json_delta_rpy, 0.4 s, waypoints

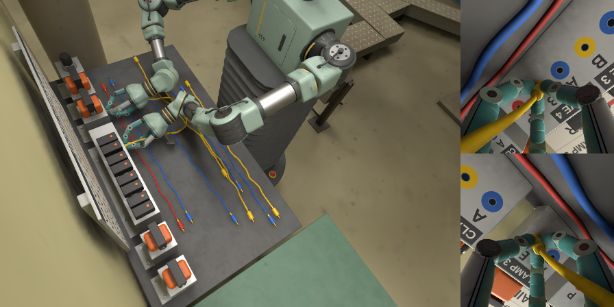R 644 -165 52, 94 -6 -34, -5 96 -29, 9, tips 0 -11 145, 11 7 145, -11 6 145. L 641 -6 50, 94 7 -34, 3 96 29, 9, tips 0 13 145, 10 -6 145, -11 -6 146. Base. Camera 724 536 962, -36 -33 -87, -83 53 15

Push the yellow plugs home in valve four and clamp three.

{"right": {"position": {"x": -1.6, "y": -0.1, "z": -2.5}, "rotation": {"roll": 0.0, "pitch": 0.3, "yaw": 0.1}, "grip": 0.04, "thumb": {"thumb_x": 0.0, "thumb_y": -1.1, "thumb_z": 0.0}, "index": {"index_x": 0.0, "index_y": 0.6, "index_z": 0.1}, "middle": {"middle_x": -0.2, "middle_y": 0.5, "middle_z": 0.1}}, "left": {"position": {"x": -0.3, "y": 1.0, "z": -1.6}, "rotation": {"roll": 0.0, "pitch": 0.3, "yaw": 0.0}, "grip": 0.04, "thumb": {"thumb_x": 0.0, "thumb_y": 1.1, "thumb_z": 0.1}, "index": {"index_x": 0.1, "index_y": -0.5, "index_z": 0.1}, "middle": {"middle_x": -0.1, "middle_y": -0.5, "middle_z": 0.1}}, "base": {"forward": -0.8, "left": -0.1, "turn_left": 0.0}}
